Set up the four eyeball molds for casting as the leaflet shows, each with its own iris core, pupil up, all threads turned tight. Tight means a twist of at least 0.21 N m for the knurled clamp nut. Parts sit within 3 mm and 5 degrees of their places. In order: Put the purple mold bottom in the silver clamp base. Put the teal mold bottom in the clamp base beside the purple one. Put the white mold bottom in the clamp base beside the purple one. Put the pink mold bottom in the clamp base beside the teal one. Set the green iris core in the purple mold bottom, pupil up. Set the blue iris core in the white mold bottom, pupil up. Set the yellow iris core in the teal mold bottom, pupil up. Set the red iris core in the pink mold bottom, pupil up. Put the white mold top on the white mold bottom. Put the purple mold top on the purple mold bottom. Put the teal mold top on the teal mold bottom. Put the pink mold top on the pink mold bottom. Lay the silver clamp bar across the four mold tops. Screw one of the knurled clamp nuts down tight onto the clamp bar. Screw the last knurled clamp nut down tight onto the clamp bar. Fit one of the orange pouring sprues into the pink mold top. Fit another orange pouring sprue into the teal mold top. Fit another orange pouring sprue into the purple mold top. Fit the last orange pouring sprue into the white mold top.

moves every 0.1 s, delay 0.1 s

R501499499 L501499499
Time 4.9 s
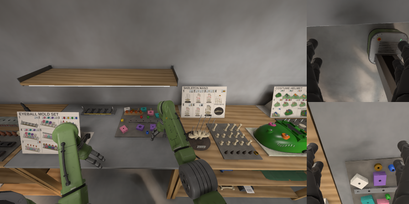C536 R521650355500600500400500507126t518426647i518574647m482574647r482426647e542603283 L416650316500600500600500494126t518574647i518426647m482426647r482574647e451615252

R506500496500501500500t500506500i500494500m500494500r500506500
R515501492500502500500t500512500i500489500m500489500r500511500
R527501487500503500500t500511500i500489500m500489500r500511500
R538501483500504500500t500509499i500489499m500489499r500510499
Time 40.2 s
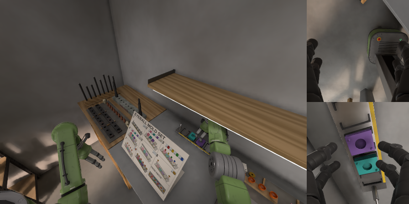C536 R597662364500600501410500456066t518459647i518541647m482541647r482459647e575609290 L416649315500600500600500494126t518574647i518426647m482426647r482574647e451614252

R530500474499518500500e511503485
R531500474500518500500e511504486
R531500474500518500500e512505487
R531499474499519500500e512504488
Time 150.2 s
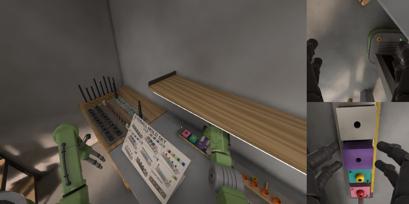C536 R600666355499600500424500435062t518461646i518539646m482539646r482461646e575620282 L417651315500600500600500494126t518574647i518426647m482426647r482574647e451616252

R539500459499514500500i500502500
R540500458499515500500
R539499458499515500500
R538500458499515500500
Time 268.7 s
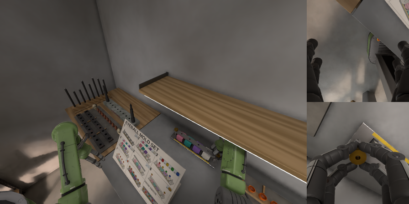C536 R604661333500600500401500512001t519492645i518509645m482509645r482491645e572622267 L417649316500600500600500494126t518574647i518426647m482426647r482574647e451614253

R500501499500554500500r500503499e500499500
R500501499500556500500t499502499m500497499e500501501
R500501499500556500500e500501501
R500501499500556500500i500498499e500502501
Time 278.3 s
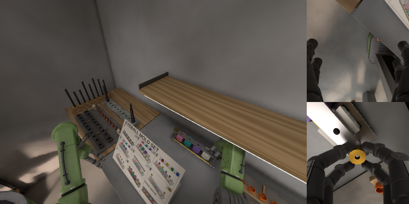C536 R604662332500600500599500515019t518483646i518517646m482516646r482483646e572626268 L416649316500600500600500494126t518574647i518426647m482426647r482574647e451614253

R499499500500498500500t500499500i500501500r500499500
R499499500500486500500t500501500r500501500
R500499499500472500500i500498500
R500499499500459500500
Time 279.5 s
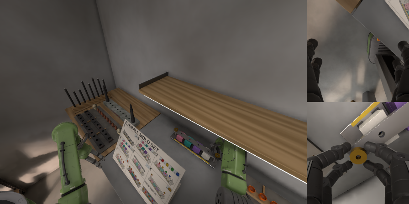C536 R604662333500600500466500594020t518482646i518518646m482518646r482482646e571619266 L416649316500600500600500494126t518574647i518426647m482426647r482574647e451614253

R500500499500444500500
R500499499500444500500
R500499499500444500500
R500499499500444500500
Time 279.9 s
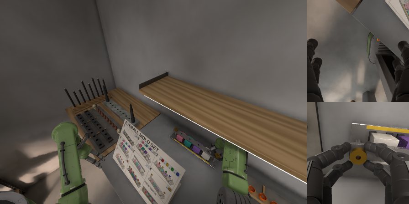C536 R604662333500600500413500549020t518482646i518518646m482518646r482482646e571616265 L416649316500600500600500494126t518574647i518426647m482426647r482574647e451614253

R500500499500444500500
R500499499500444500500
R500499499500444500500
R500499499500445500500e500497500
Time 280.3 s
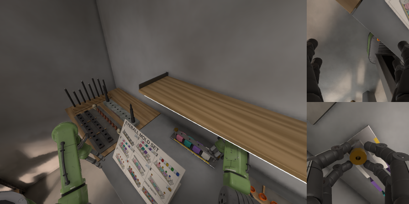C536 R604662333500600500408500461020t518482646i518518646m482518646r482482646e571611264 L416649316500600500600500494126t518574647i518426647m482426647r482574647e451614253

R499500499500444500500e500502500
R499499499500444500500
R500499499500444500500e500501500
R500499499501444500500
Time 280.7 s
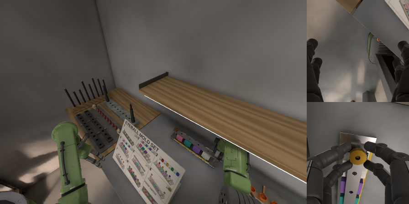C536 R604662333500600500465500406020t518482646i518518646m482518646r482482646e570611264 L416649316500600500600500494126t518574647i518426647m482426647r482574647e451614253

R500500499501444500500e500502500
R500499499500444500500e500502500
R500499499500444500500
R500499499500444500500e500500500
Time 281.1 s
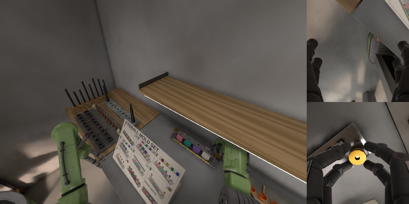C536 R604662333500600500543500410020t518482646i518518646m482518646r482482646e570611264 L416649316500600500600500494126t518574647i518426647m482426647r482574647e451614253

R500500499500445500500t500502500i500498500m500498500r500502500
R500500499500452500500t500505500i500495500m500496500r500504500e500503500
R499499499500463500500
R499499499500480500500t500505500i500495500m500496500r500504500
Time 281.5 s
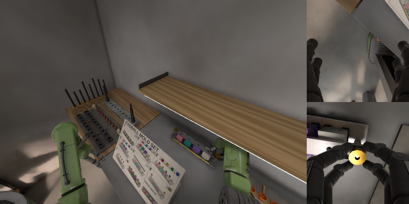C536 R604662333500600500588500453014t518485646i518515647m482515646r482484646e571611264 L416649316500600500600500494126t518574647i518426647m482426647r482574647e451614253

R500499499t500504500i500496500m500496500r500504500
Rt500501500i500499500m500499500r500501500
R500500499500503500500t500506497i500491496m500492496r500508496
R500500499500515500500t500507496i500489495m500490495r500510495
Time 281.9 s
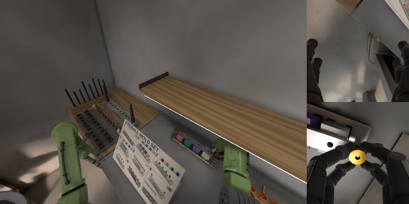C536 R604662333500600500593500463008t518488647i518512647m482512646r482487646e571611264 L417649316500600500600500494126t518574647i518426647m482426647r482574647e451614253

R500499499501528500500m500491496r500509496
R500498499501542500500t500507497i500490496m500491497r500509497
R500498499500551500500t500509496i500487494m500487494r500512495
R500498499500556500500t500510495i500486493m500486493r500513494
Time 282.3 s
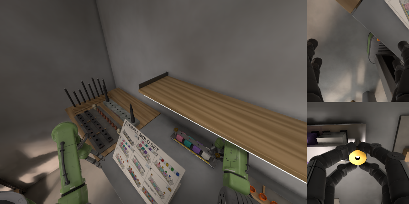C536 R604662333500600500566500425002t519490645i518508645m482509645r482491645e570613264 L416649316500600500600500494126t518574647i518426647m482426647r482574647e450614253

R500498499500556500500t500511495i500485493m500485493r500515493
R500498499500557500500t499511495i500484492m500483492r500516492
R500498500500557500500t499511495i500483491m500482491r500517491
R500498500500557499500t499509496i500485492m500484492r500516492
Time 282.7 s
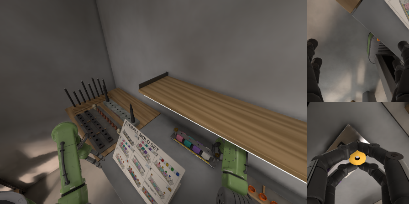C536 R604662332500600500491500400000t519494644i518505644m482507644r482492644e571618265 L416649316500600500600500494126t518574647i518426647m482426647r482574647e451614253

R500498500500557499500t499508497i500486494m500485494r500514494
R501497499500557500500t499506498i500488495m500488495r500512495e501505503
R501498499500557500500t499505498i500489495m500489496r500511496e501501502
R501498499500556500500t499504498i500491496m500491496r500509496
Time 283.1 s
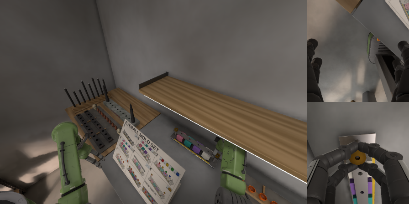C536 R604662332500600500421500439000t519495644i518506645m482507645r482493645e571622266 L417649316500600500600500494126t518574647i518426647m482426647r482574647e451614252

R501498499500557500500t499502500i500494498m500494498r500506498e500501502
R501498499500557500500t499500500i500497499m500496499r500504499e500498501
R501498499500557500500t499499500i500498499m500498499r500502499e500498501
R500499499500557500500t499499500i500499499m500498499r500502499e500500501
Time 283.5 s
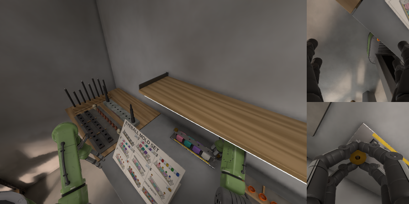C536 R604662333500600500401500516000t519494645i518507646m482508646r482492645e572623266 L417650316500600500600500494126t518574647i518426647m482426647r482574647e451615252

R501499499500557500500t499499501i500500499m500499500r500501500e500500501
R501499499500556500500t499499501r500500501e500499501
R501499498500557500500t499498501i500501500m500499500e500500501
R500499499500557500500m500499500e500500501
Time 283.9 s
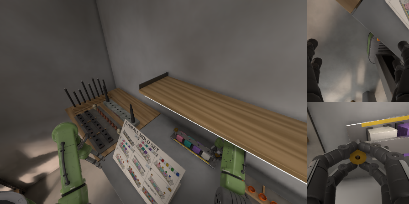C536 R604662333500600500453500588000t519493646i518509646m482509646r482492646e572622266 L417650316500600500600500494126t518574647i518426647m482426647r482574647e451615253

R500499499500557500500r500499500e500499501
R500499498500557500500e500498500
R500499498500556500500e500500501
R500499498501557500500m500499500e500501501
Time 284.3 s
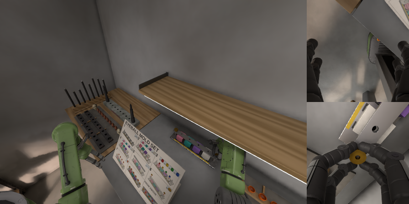C536 R604662333500600500532500595000t519492646i518509646m482509646r482491646e571622266 L416650316500600500600500494126t518574647i518426647m482426647r482574647e451615252

R500499499501557500500m500499500
R500499498500557500500m500500499
R500499498500555500500m500500499
R500499499500547500500t499498501
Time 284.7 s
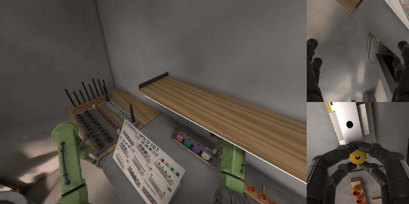C536 R604662333500600500586500550000t519492646i518509646m482509646r482491646e572624267 L416649316500600500600500494126t518574647i518426647m482426647r482574647e451615252

R500499499501537500500i500501500m500500501r500499500
R500499498501520500500t499496501i500503501m500502501r500497501
R499499498500505500500t499493501i500507501m500505501r500494501
Rt499491500i500509501m500507500r500492500
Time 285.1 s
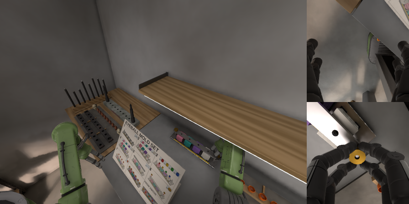C536 R604662333500600500600500509003t519491646i518510646m482511647r482489647e572627268 L416649316500600500600500494126t518574647i518426647m482426647r482574647e450615252

Rt499491500i500508500m500507500
Ri500504500r500495500
Rt500498500m500502500r500498500
R500500500500497500500
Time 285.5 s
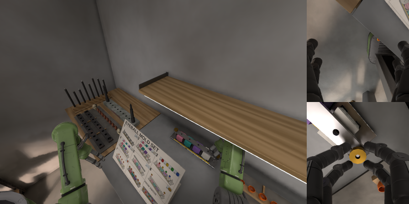C536 R604662333500600500599500510020t518481646i518518647m482518647r482482647e572627268 L417649316500600500600500494126t518574647i518426647m482426647r482574647e451615253

R500500500500486500500
R500499499500472500500t500501500
R500499498500458500500
R500499499500448500500
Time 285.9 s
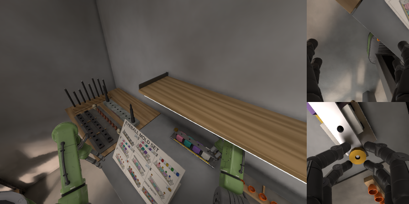C536 R604662332500600500593500537020t518482646i518518647m482518647r482482647e572626267 L416649316500600500600500494126t518574647i518426647m482426647r482574647e451615252

R500499499500444500500
R500499499500443500500
R500500499500443500500
R500500499500444500500
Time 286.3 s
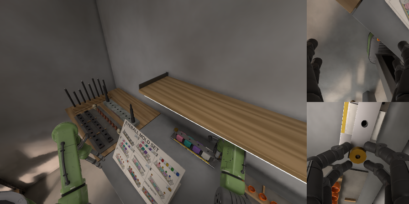C536 R604662333500600500528500596019t518482646i518518647m482518647r482482647e571622266 L416649316500600500600500494126t518574647i518426647m482426647r482574647e451615253

R500499499500443500500
R499499499500444500500
R500499499500444500500
R500499499500443500500
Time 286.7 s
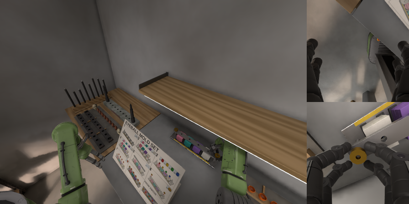C536 R604662333500600500459500591019t518482646i518518647m482518647r482482647e571619265 L416649316500600500600500494126t518574647i518426647m482426647r482574647e451615253

R500499499500443500500
R500499499500443500500
R500499499500443500500
R500500499500443500500
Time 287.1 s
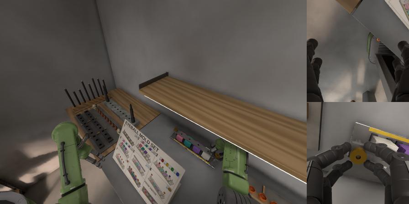C536 R604662333500600500405500531019t518482646i518518647m482518647r482482647e571616265 L416649316500600500600500494126t518574647i518426647m482426647r482574647e451615253

R500499499500443499500
R499499499500443499500
R499499499500444500500e500497500
R500500499500443500500
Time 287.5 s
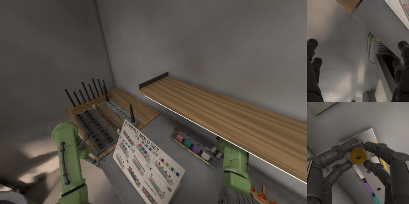C536 R604662333500600500418500443019t518482646i518518647m482518647r482482647e570612264 L416649316500600500600500494126t518574647i518426647m482426647r482574647e451614253

R500499499500443500500e500500500
R500499499500443500500e500501500
R500499499500443500500
R500500499500443500500e500501500
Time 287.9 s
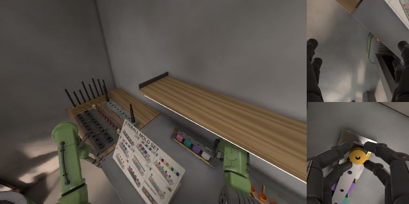C536 R604662333500600500475500403019t518482646i518518647m482518647r482482647e570611264 L416649316500600500600500494126t518574647i518426647m482426647r482574647e451614253

R499500499500443500500
R500499499500445500500t500502500i500497500m500497500r500503500e500502500
R500499499500453500500t500504500i500495500m500495500r500505500
R500499499500463500500t500504500m500495500e500504501
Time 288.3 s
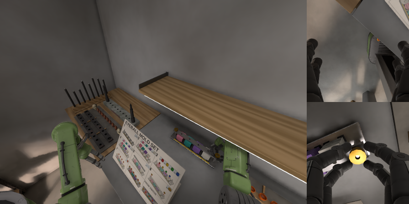C536 R604662333500600500558500419016t518484646i518516647m482516647r482484647e570611264 L417649316500600500600500494126t518574647i518426647m482426647r482574647e451614253

R499500499500479500500t500504500i500495500m500495500r500505500
Rt500502500i500499500m500499500r500502500
Rt500505498i500491497m500491497r500509497
R500499499500503500500t500512495i500482492m500481492r500518492
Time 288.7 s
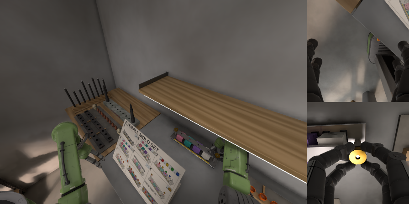C536 R604662333500600500572500431008t518488646i518512646m482512646r482488646e570612264 L416649316500600500600500494126t518574647i518426647m482426647r482574647e451614253

R500499499500515500500t500516492i500476487m500475487r500524487
R500498499501528500500t500514494i500480490m500481490r500519490
R500498499501542500500t500511495i500483492m500483492r500516492
R500498499500552500500t499509496i500486493m500486493r500514493
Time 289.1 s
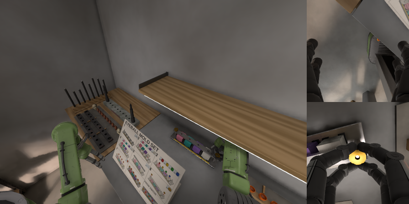C536 R604662332500600500551500414000t519492645i518507645m482507645r482493644e570613264 L416649316500600500600500494126t518574647i518426647m482426647r482574647e450614253

R500498499500557500500i500487494m500487494r500513494
R500498499500558500500t499507497i500489495m500489495r500511495
R500498499500557500500t499506498i500490496m500490496r500510496
R500498499500557500500i500491496m500491496r500509496e501506503
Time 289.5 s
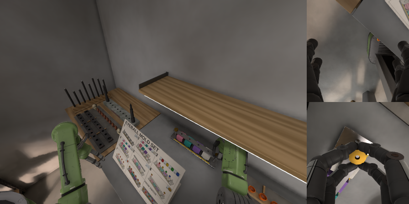C536 R604662332500600500473500404000t519491645i518507645m482507645r482492645e571617265 L416649316500600500600500494126t518574647i518426647m482426647r482574647e451614252

R500498499500557500500t499505498i500492497m500492497r500508497
R501499499500558500500i500493497m500493497r500507497
R501499499500558500500t499504498i500495498m500494497r500505498
R500498499500557500500t500503498i500495498m500495497r500504498e501503503
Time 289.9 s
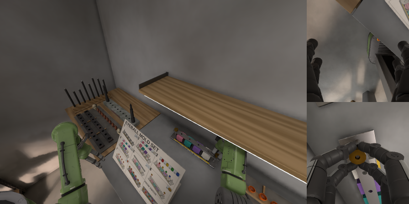C536 R604662333500600500411500455001t519491646i518508646m482508646r482492645e571621266 L417649316500600500600500494126t518574647i518426647m482426647r482574647e451614252

R500499499500557500500t500502499i500496498m500495498r500503499e500498501
R500499498500557500500m500496498e500498501
R500498498500557500500t499504498i500494497m500494497r500505498e500500502
R500499498500557500500i500493497m500493497r500506498e500500502
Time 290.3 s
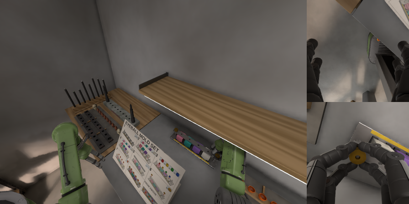C536 R604662332500600500410500544002t519490645i518509646m482509646r482492646e571622266 L416650316500600500600500494126t518574647i518426647m482426647r482574647e451615252

R500499498500558500500e500499501
R500498498500557500500t500505498m500492497r500506497e500499501
R500498498501557500500i500492496m500491496e500500502
R500498499501557500500e500500501
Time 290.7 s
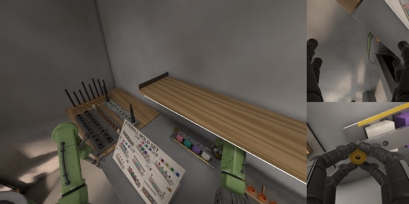C536 R604662332500600500471500596001t519491645i518509646m482509646r482492645e571622266 L416649316500600500600500494126t518574647i518426647m482426647r482574647e451615252

R500498499500557500500i500492497e500499502
R500498498500558500500e501499502
R500498498500557500500e500500501
R500498498501558500500
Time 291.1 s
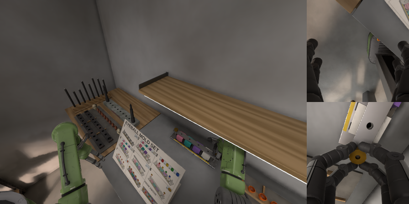C536 R604662332500600500542500591001t519491645i518509646m482508646r482492645e571622266 L416649316500600500600500494126t518574647i518426647m482426647r482574647e451615252

R500498499501558500500m501492497
R500498499500556500500
R500498499500547500500
R499498499500537500500t499503499i501495498m501495498r501504499
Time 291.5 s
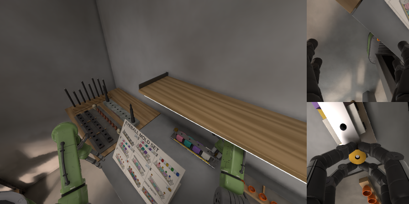C536 R604662333500600500597500526001t519491645i518508646m482508646r482492645e572626267 L416649316500600500600500494126t518574647i518426647m482426647r482574647e451614252

R499498499500520500500t500501499i500498499m500499499r500502499e500500501
R500498499500505500500t500499500i500501500m500501500r500499500
Ri500502500m500501500
Rt500499500i500502500m500502500r500498500
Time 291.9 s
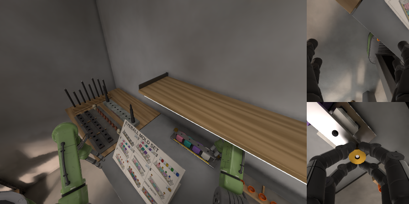C536 R604663333500600500600500509004t519489646i518509646m482509646r482490646e572627268 L416650316500600500600500494126t518574647i518426647m482426647r482574647e451615252

Rt500498500i500503500m500503500r500498500
Rt500494500i500507500m500507500r500494500
Rt499493500i500508500m500508500r500493500
Rm500506500r500492500
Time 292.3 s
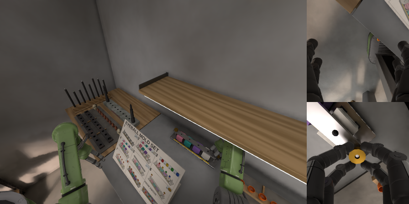C536 R604662333500600500600500509012t519485646i518514646m482514646r482487646e572627268 L416650316500600500600500494126t518574647i518426647m482426647r482574647e451615253

Rt499498501i500503501r500496501
R499500499500493500500m500501501r500499501
R499500498500480500500
R500499498500465500500r500501500
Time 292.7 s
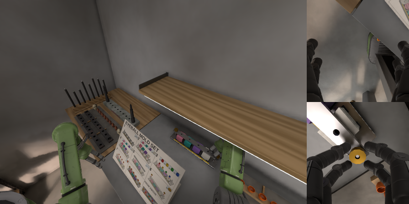C536 R604663333500600500598500522021t518482647i518518647m482518647r482481647e572626267 L416650316500600500600500494126t518574647i518426647m482426647r482574647e451615253

R500499499500453500500
R500499499500446500500
R500500499500444500500
R500499499500444500500
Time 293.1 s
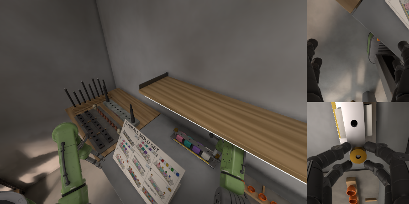C536 R604662333500600500566500575020t518482647i518518647m482518647r482482647e572624267 L416650316500600500600500494126t518574647i518426647m482426647r482574647e451615253

R500499499500443500500
R500499499500443500500
R500499499500444500500
R500499499500444500500
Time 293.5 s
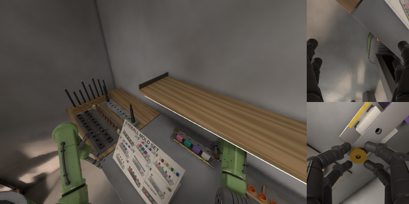C536 R604662332500600500490500600020t518482647i518518647m482518647r482482647e571621266 L416650316500600500600500494126t518574647i518426647m482426647r482574647e451615253

R500499499500444500500
R499500499500444500500
R500500499500444500500
R500499499500443500500
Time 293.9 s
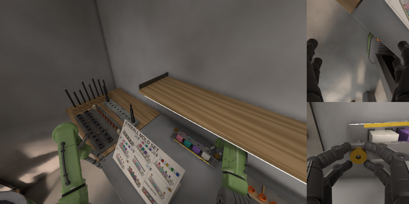C536 R604662333500600500421500561020t518482647i518518647m482518647r482482647e571617265 L416650316500600500600500494126t518574647i518426647m482426647r482574647e451615253

R500499499500444500500
R500499499500444500500
R499499499500444500500
R500499499500444500500e500497500
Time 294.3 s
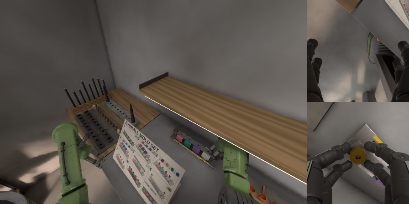C536 R604662333500600500401500485020t518482647i518518647m482518647r482482647e571613264 L416650316500600500600500494126t518574647i518426647m482426647r482574647e451615253

R500500499500443500500
R500500499500444500500e500501500
R499499499500444500500
R500499499500443500500e500502500
